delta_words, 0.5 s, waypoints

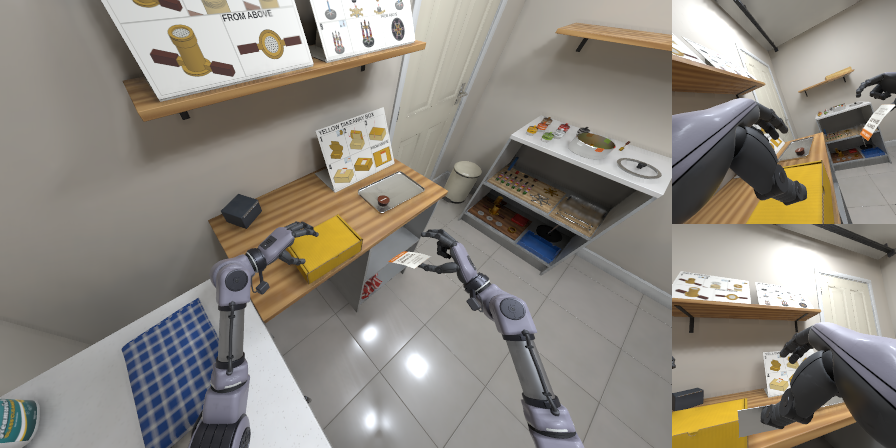R 259 552 364, -77 40 51, 12 -68 72, 75, tips 15 2 124, 25 92 125, 5 92 125, -11 40 66, -27 38 59. L -85 551 374, 63 70 33, -37 65 -66, 75, tips 15 -1 124, 25 -91 125, 5 -92 125, -15 -92 122, -37 -91 108. Base. Head 0 50. Camera 766, 0 77 64, 100 0 0

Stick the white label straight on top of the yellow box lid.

R right 0 close 1t500501501i500500500m500500500r500500500l500500499 L right 0 open 1t500500500i500500500r500500500l500501500
